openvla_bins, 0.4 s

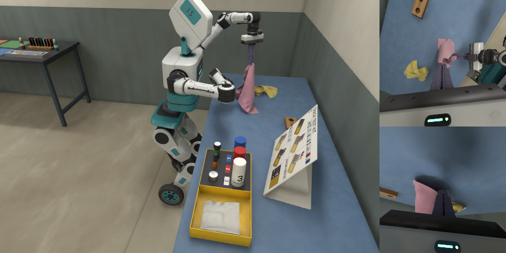R 319 -189 1713, 63 48 60, -35 -52 78, 2. L 380 -401 1605, 5 86 50, -92 24 -32, 2. Base. Camera 888, -1 -82 -57

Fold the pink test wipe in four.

124 122 94 116 84 120 0 138 122 135 124 95 104 7 128 128 128
